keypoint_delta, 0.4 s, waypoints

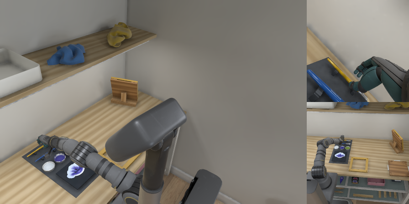R -536 999 888, -39 88 25, -75 -47 47, 23, tips 13 22 105, 17 57 105, 3 57 105. Base. Camera 1049, 6 58 81, 99 -10 0

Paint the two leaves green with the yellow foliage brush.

R488524508501502498495497503t500500500i500500500m500500500 B500500500
